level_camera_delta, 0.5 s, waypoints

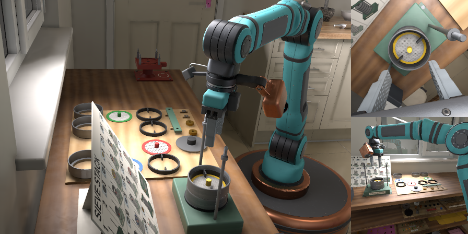R 122 418 769, -1 100 0, 36 0 93, 58. Camera 647, 3 44 90, 100 -7 0

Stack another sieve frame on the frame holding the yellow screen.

R427451584500525500544
